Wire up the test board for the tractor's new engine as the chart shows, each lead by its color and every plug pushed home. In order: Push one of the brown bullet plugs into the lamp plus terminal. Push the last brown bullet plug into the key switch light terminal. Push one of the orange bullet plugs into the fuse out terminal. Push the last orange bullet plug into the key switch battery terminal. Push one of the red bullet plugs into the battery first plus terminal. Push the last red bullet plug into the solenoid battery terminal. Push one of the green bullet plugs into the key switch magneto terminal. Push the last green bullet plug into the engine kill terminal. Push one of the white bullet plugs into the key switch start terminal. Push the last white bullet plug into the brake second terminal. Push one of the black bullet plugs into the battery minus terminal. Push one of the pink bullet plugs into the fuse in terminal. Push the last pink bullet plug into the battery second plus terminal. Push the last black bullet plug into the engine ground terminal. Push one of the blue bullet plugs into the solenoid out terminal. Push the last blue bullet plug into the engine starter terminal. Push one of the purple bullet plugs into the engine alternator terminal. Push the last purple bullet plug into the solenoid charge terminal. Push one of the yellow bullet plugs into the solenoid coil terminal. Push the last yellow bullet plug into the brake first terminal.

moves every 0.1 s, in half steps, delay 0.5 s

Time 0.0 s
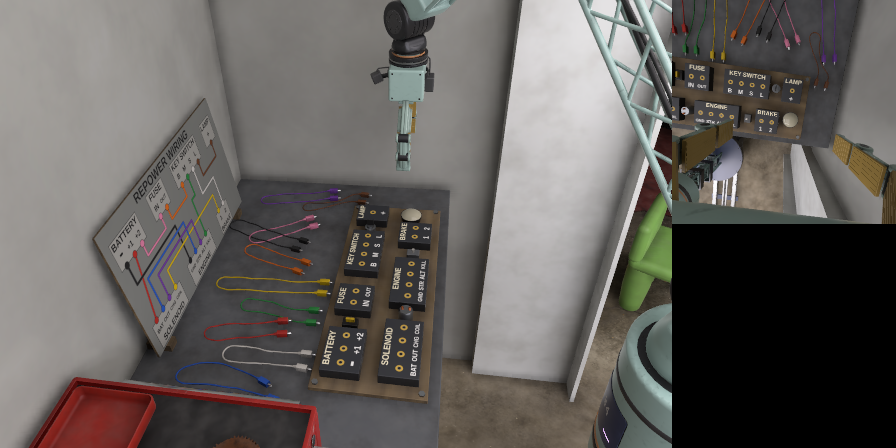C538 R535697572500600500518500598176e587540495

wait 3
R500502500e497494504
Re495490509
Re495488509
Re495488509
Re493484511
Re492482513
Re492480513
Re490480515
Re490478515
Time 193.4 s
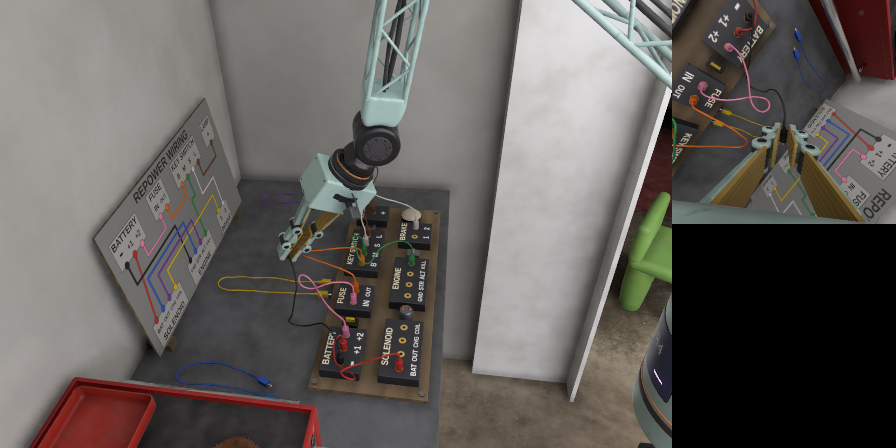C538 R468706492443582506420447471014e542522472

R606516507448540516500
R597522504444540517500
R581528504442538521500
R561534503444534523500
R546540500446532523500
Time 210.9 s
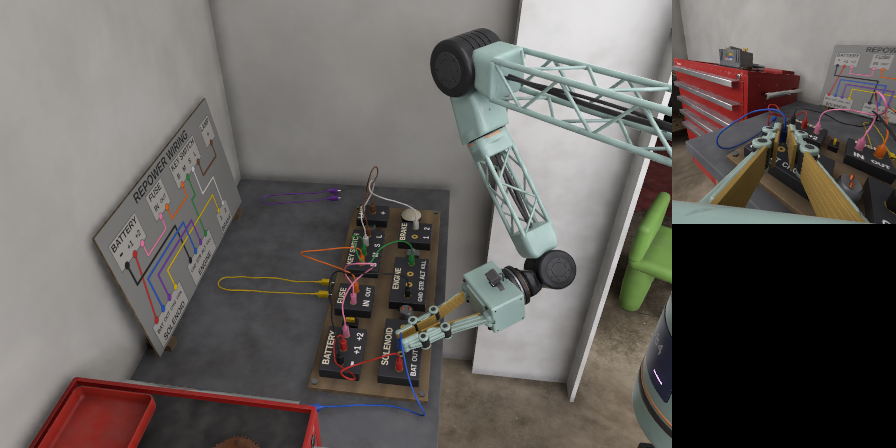C538 R526740455408522467466500594013e563627541

R498518500
R498518500501500494500
R498516500
hold
hold
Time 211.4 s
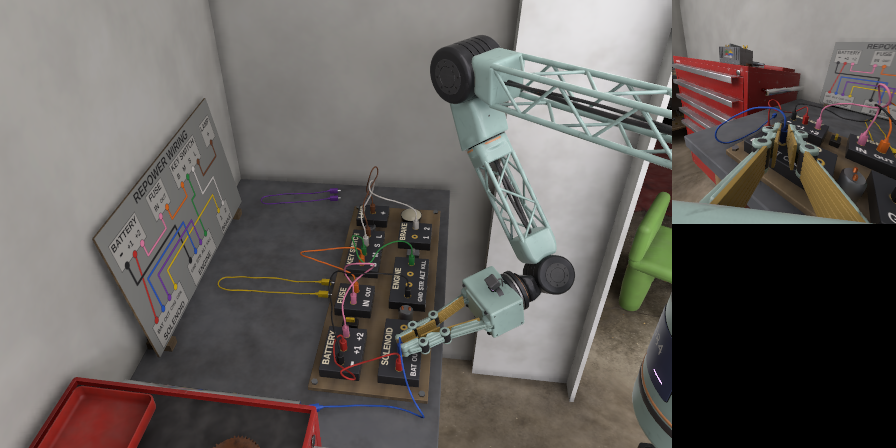C538 R526743455408521467466500594013e563631541

R498510500
R498506500502500496500
hold
hold
R500500500500500500500
hold
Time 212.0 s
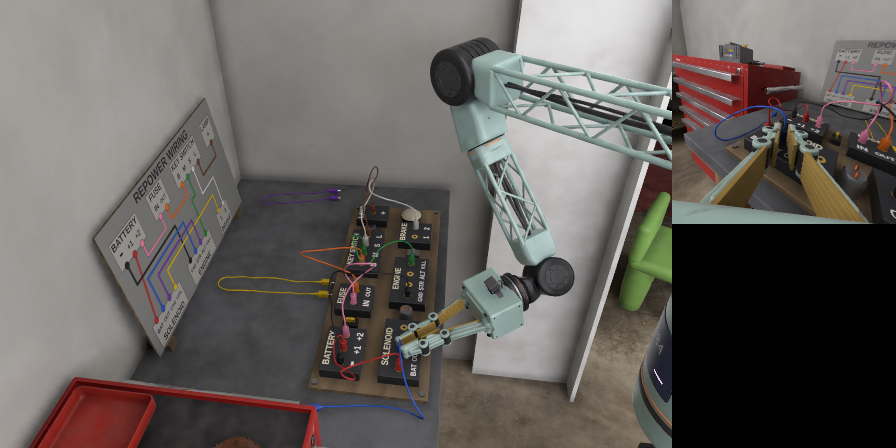C538 R526745455408522467466500594013e563632541

hold
hold
R500500500500500500510
hold
hold
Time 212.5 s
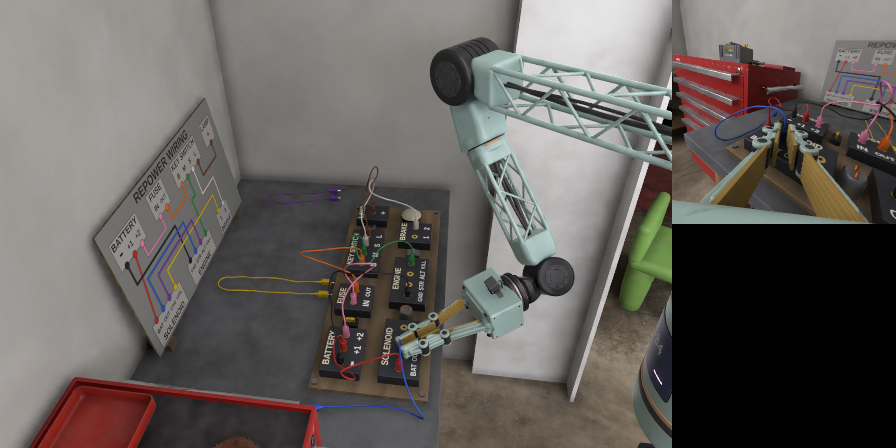C538 R526745455408522467466500594013e563632541

hold
R508498503500500498500
R531488510
R548466516502500498500
R546428517
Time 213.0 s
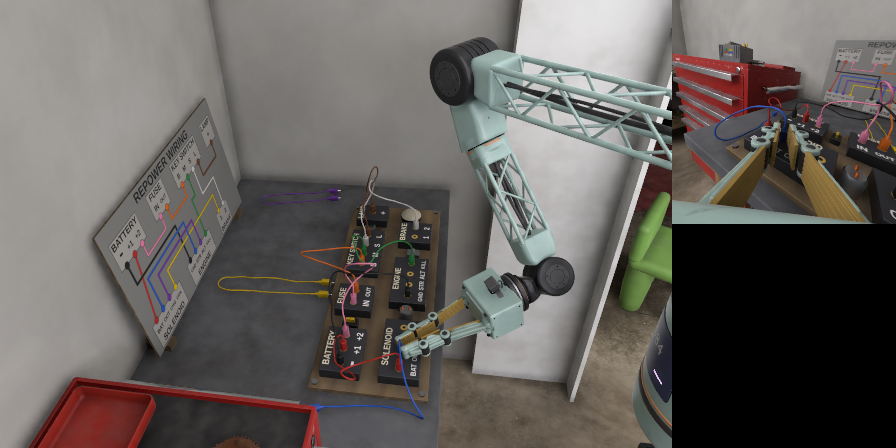C538 R526745454408522467466500594021e563632541

R531402510506494497500
R515402506512488497500
R502410500518486498500
R496422498522484497506
R492434503526480497500
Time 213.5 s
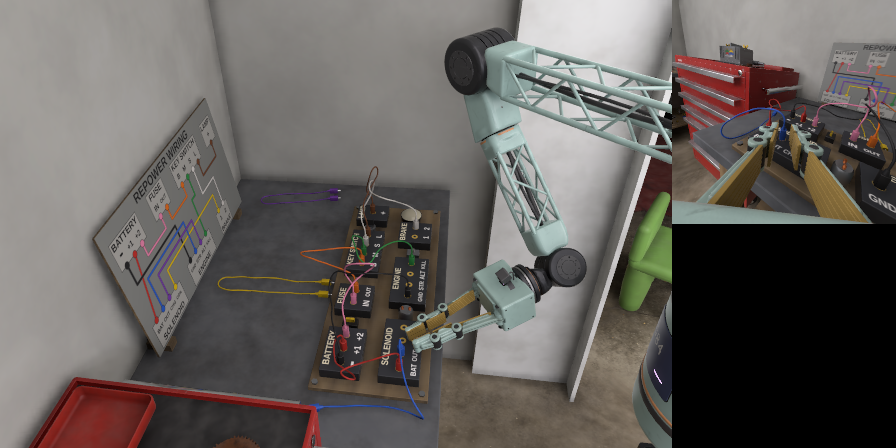C538 R533739457408524469467500595023e571629546

R489444507530478498500
R487450506532478498500
R484458504536474498500
R482464500540472497500
R479468490542468497500
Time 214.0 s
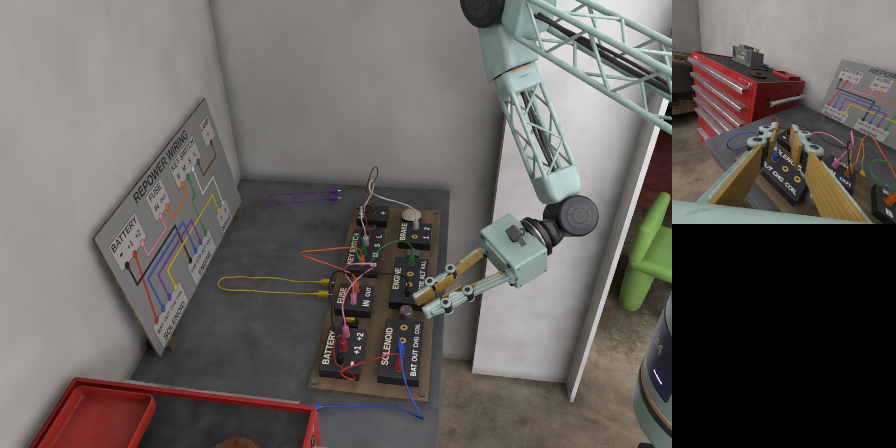C538 R536715458413533464458486590028e577594548

R477470475546462494500
R469476463550456496500
R457486463552454498500
R446494466552452500500
R437496465551452502500
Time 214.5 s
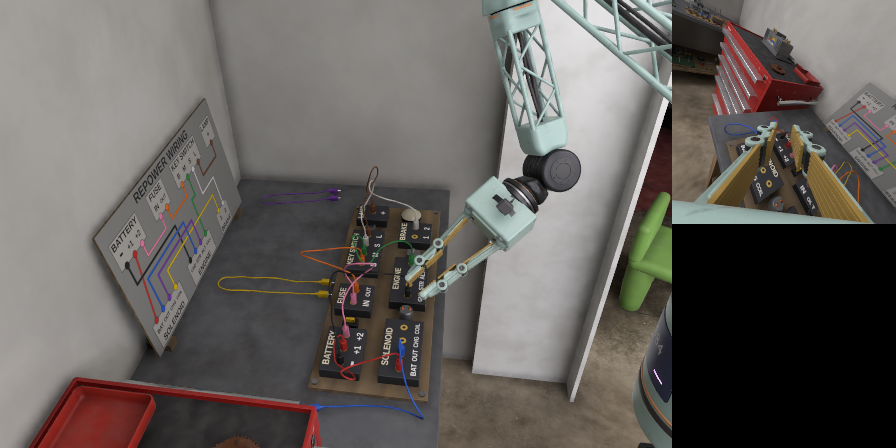C538 R532703459423548458438460568029e573556533

R433498466549450502500
R429500464549450504500
R427500463547450506500
R425500463547448508500
R425502465550446510500
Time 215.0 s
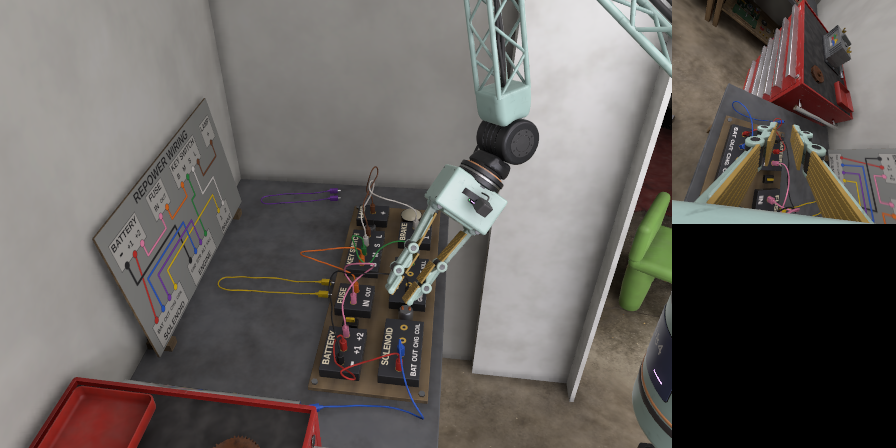C538 R520699450442569456421440511029e560526500

R429506464548444510500
R438512467545442509500
R449522476545440507500
R459536481543440505500
R470554485540440501500
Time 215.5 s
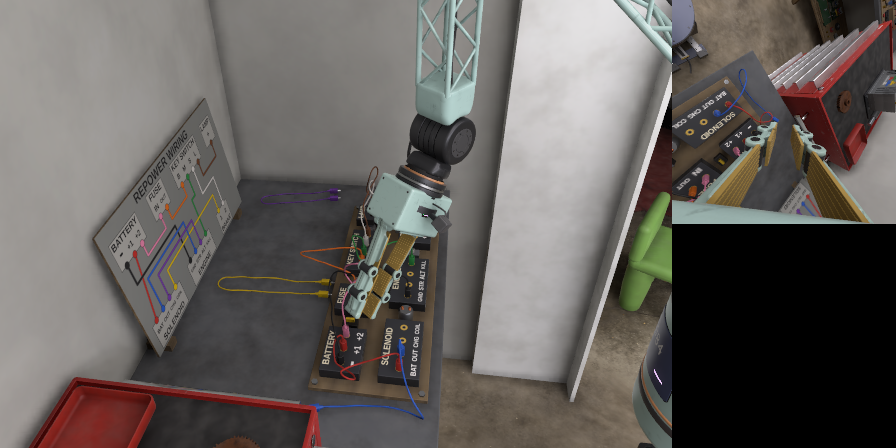C538 R500699440457583465436445447029e549512467

R479574490536438498500
R487594494532436494500
R494612499527440493500
R496616500521450491500
R498604500515464494500
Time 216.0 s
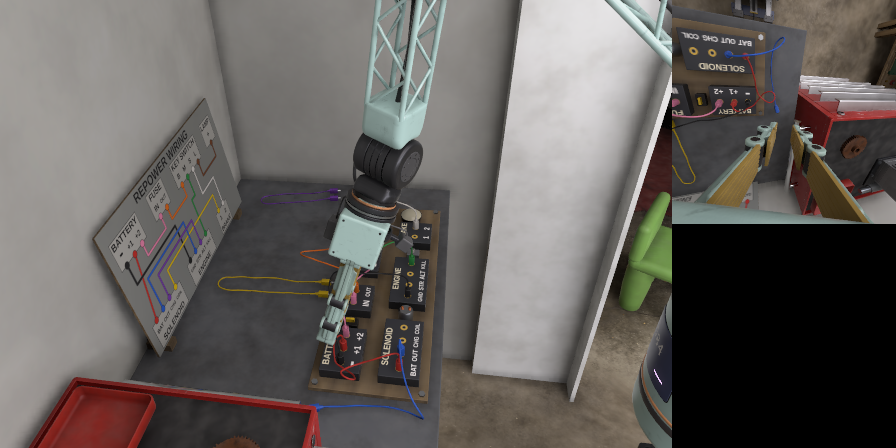C538 R486706433468593480484474405029e539512443

R498576502510480497500
R498546502506492499500
R498520502
hold
hold
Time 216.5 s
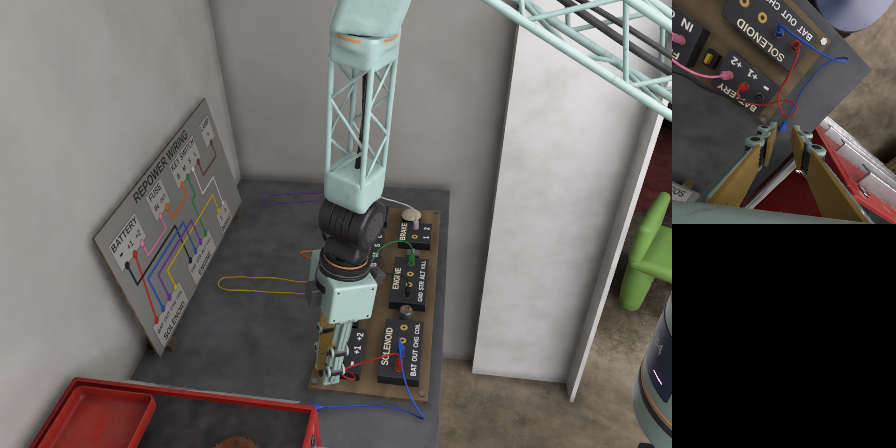C538 R483734431483598490537497407029e521532435

hold
R485508494
R474518487
R470534484500504500500
R474544485500506502500
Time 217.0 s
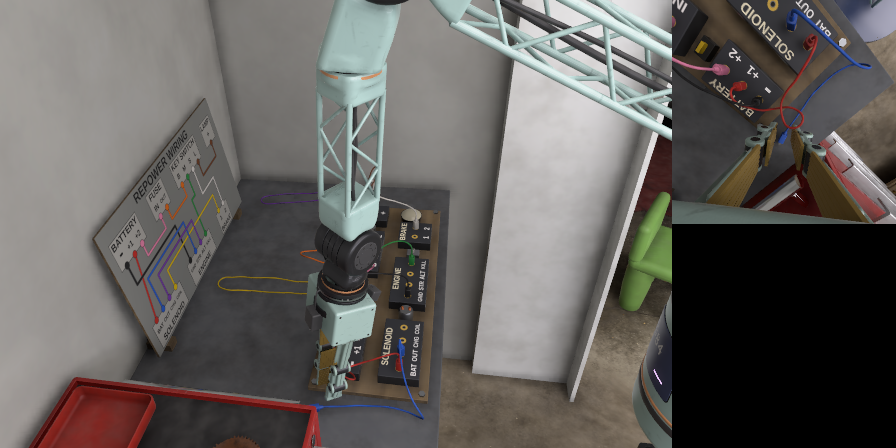C538 R484743431485599493543500410029e514543434

R481540492
R490528497
R496512500
hold
hold
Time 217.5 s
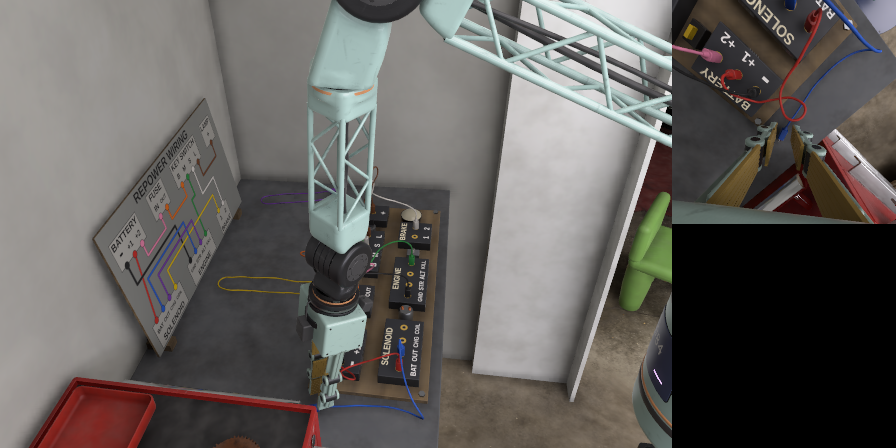C538 R479749428485599493541500409029e511547432

R498502502500500500471
hold
hold
hold
hold
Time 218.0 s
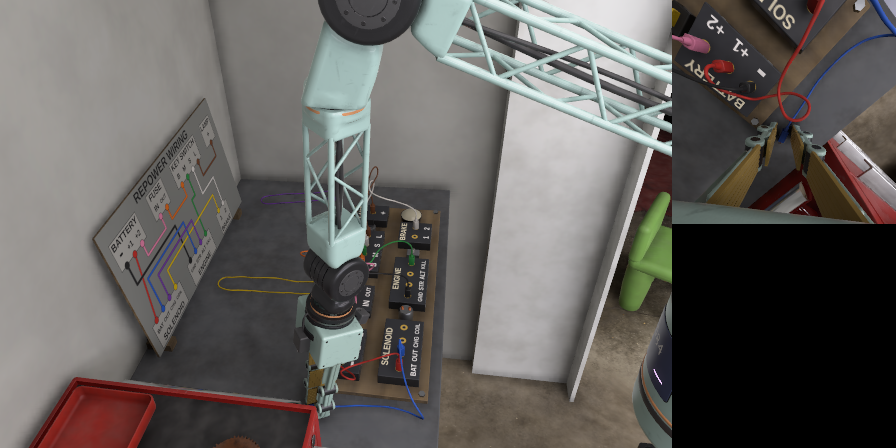C538 R477753428484598493540500409029e508554431

hold
hold
hold
hold
hold
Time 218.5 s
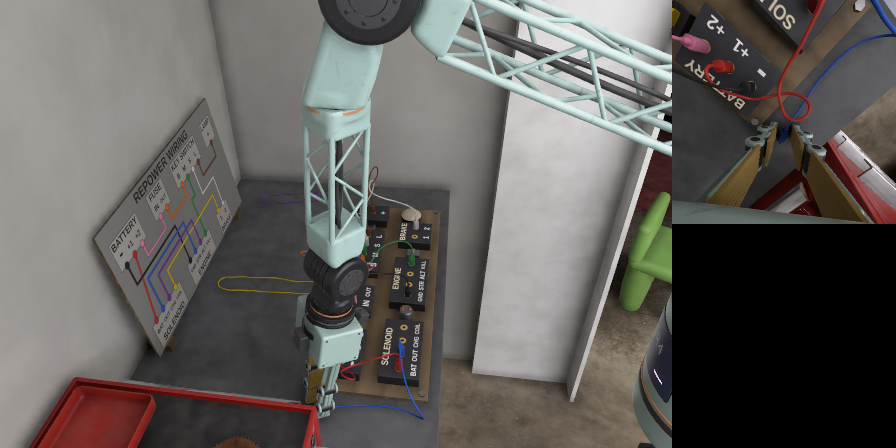C538 R477753428484598493540500409024e508554431

R500472498498502500500
R500442498498506500500
R504410500494522501500
R504394500490538503500
R506388503484552504500
R505394507478562505500
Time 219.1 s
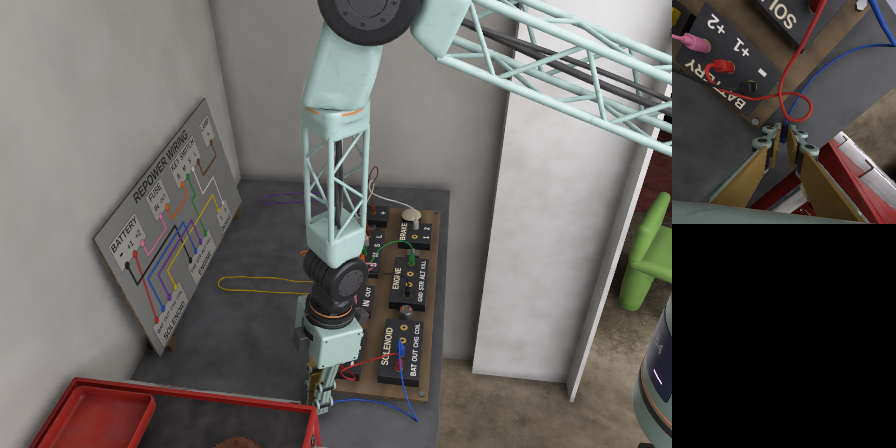C538 R477753428484598493540500408013e508554431

R506408513472568505500
R508422519468570504500
R508436531466572504500
R511450541464572502500
R515462555462570503500
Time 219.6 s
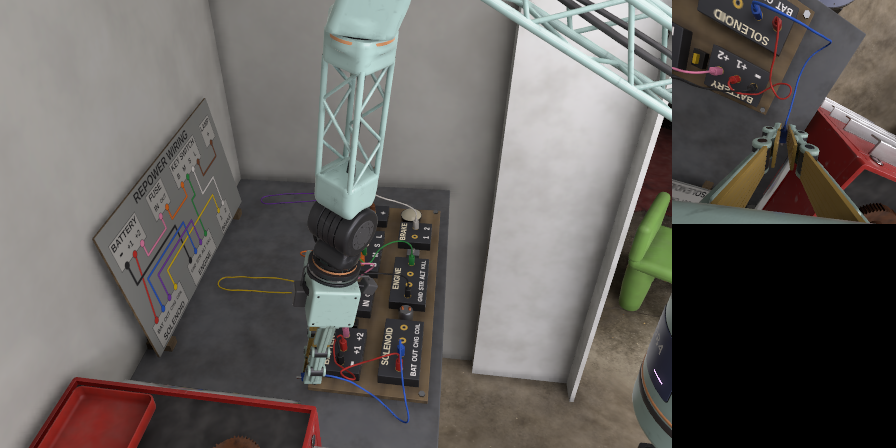C538 R477726428477597491509493401013e520532431

R520470568460570503500
R526478583458568503500
R530486595458566503500
R537492602460564503500
R543496604460562505500
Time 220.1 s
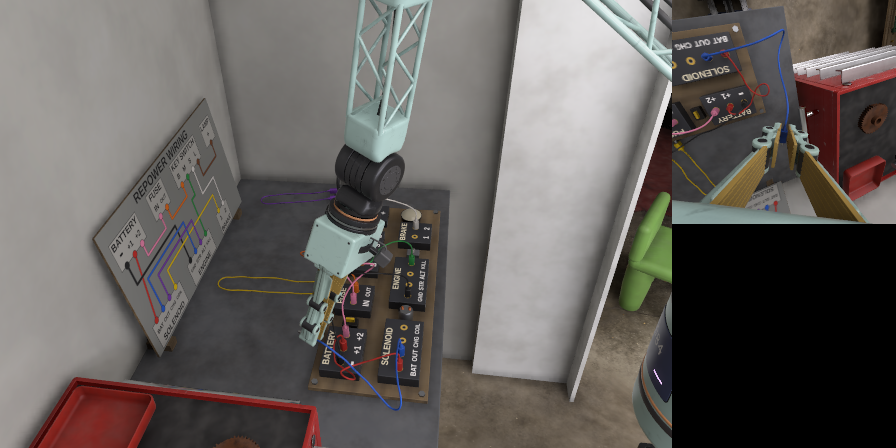C538 R479708437465592483447465423013e535516441

R547498603463558507500
R551500603463554509500
R556500596463554509500
R563500589461552511500
R570500580461550513500
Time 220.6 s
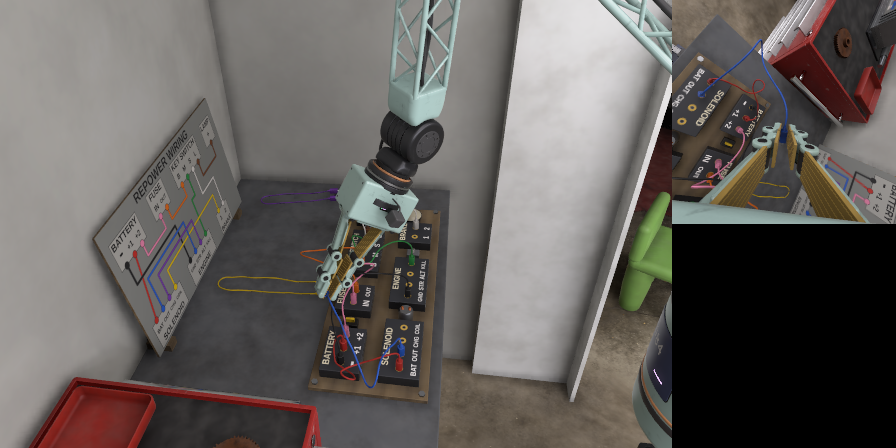C538 R486703458451584476418447480013e546516468

R575500571462550517500
R580500561460548517500
R581504555458548521500
R582508546456548523500
R571514534459544525500
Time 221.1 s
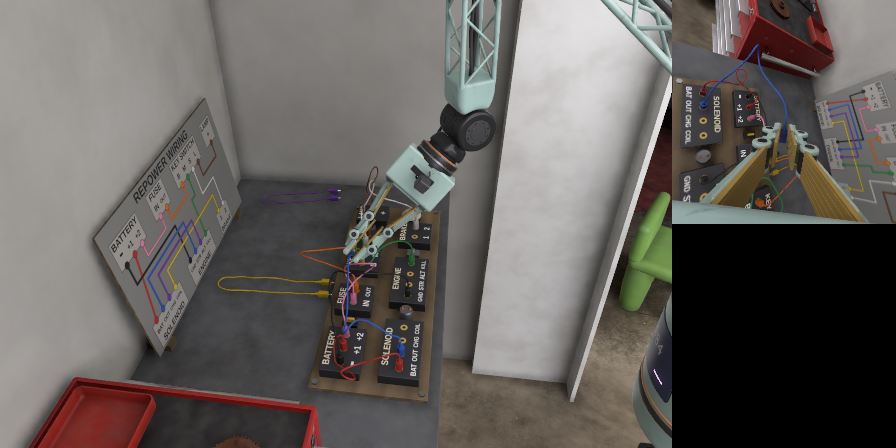C538 R500702485433571478428445543013e561525500

R557522519463538527500
R542530511467534526500
R531538504473530525500
R520544500479524523500
R514550498482522520500
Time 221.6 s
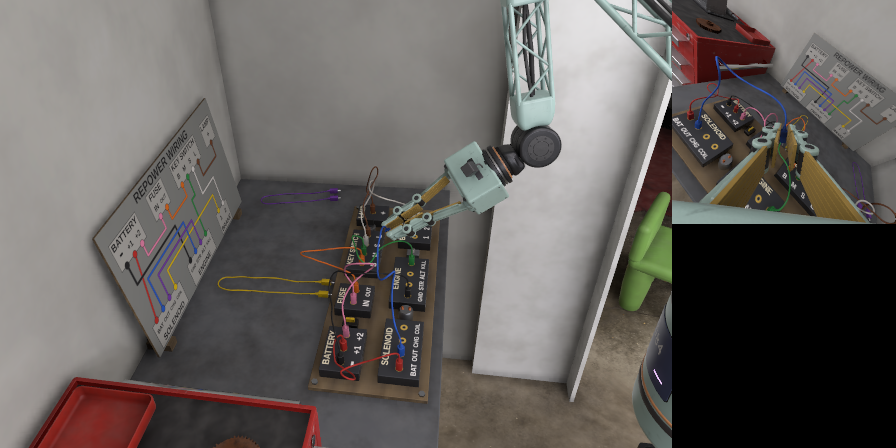C538 R524703503414550492472466590013e582543531

R510558499486520520500
R506568499490516517500
R504574498492514515500
R502568498495512511500
R500558496499508506500
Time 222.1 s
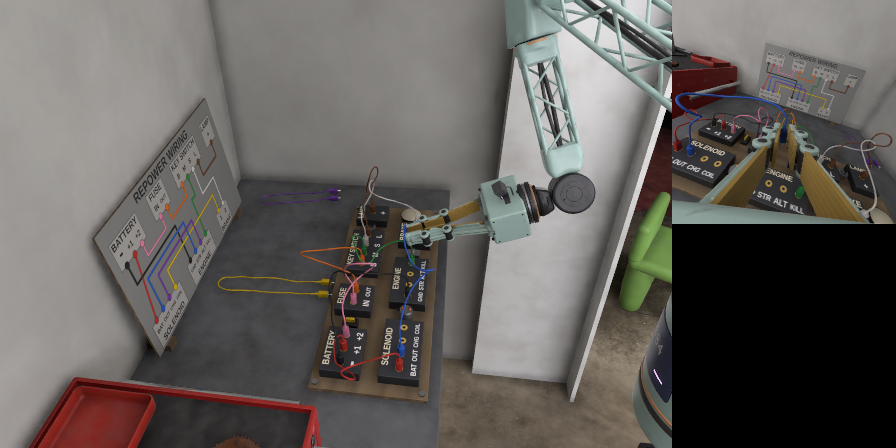C538 R534712505405530507504490599013e591580551

R500534498
R500512498
R500502498
hold
hold
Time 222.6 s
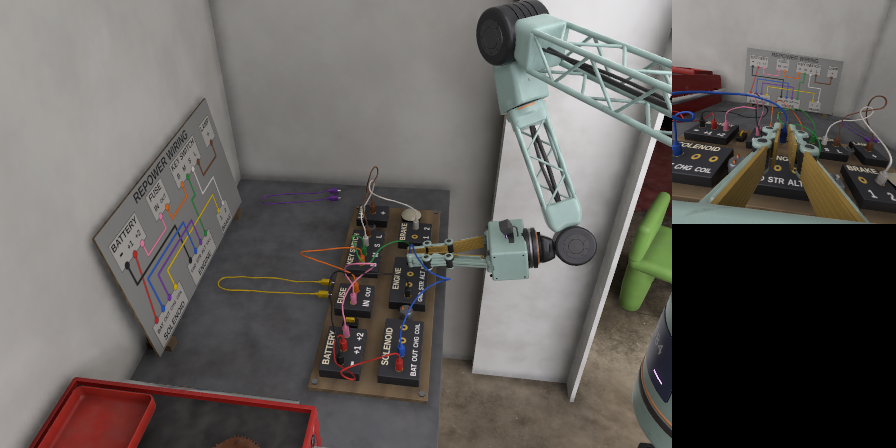C538 R535729505403517517517500598013e589618556

hold
hold
hold
hold
hold
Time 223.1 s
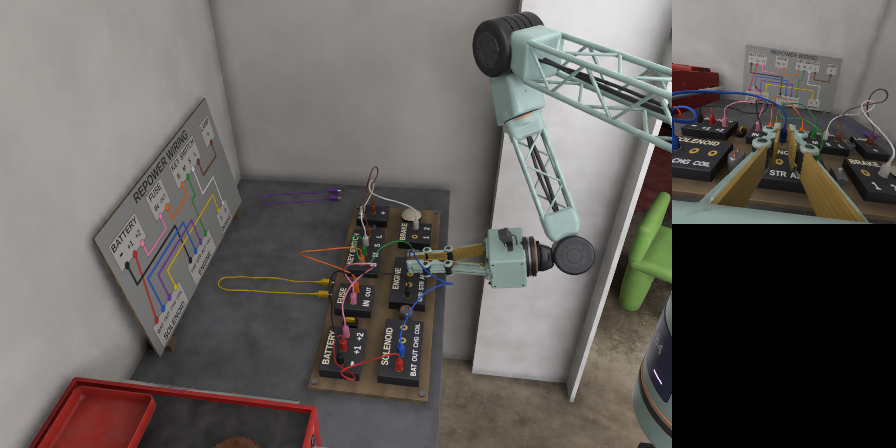C538 R535732505403517518518500598013e587624555

hold
R500514500
R500526500
R500530500
R500528500
R502526500
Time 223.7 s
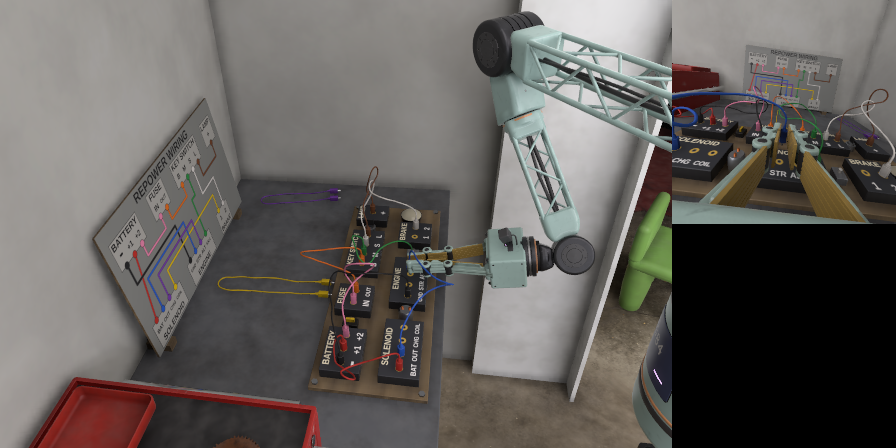C538 R535733505403517518518500598013e587624555

R500522500
R500516500
R500512500
R500510500
R500508498
